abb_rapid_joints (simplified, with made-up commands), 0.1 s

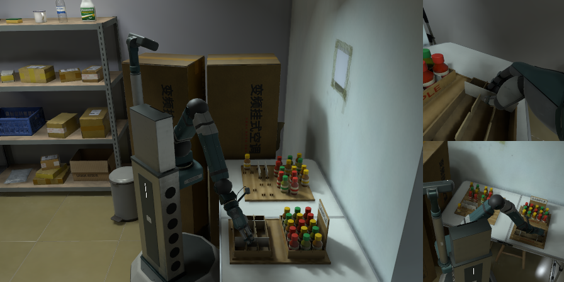R joints 101 33 115 -18 40, -21 -603 74, 32 -39 -87, -66 -75 9, 18, tips 15 30 124, 21 64 125, 4 63 125. Torso joints 468. Base. Camera -917 -1459 1063, 58 71 -41, 77 -64 -2
MoveAbsJ [100.8,32.9,114.7,-18.0,39.6], v10, fine, tool0;
g_MoveTo 18.5;
Set_thumb [15.0,29.9,124.1];
Set_index [21.3,63.5,125.1];
Set_middle [4.5,63.1,125.1];
Set_torso [467.9];
Set_base [0.0,0.0,0.0];

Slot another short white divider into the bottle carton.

MoveAbsJ [100.8,33.1,114.7,-18.5,39.9], v20, fine, tool0;
g_MoveTo 18.3;
Set_thumb [15.0,30.0,124.1];
Set_index [21.4,63.4,124.8];
Set_middle [4.5,62.9,125.1];
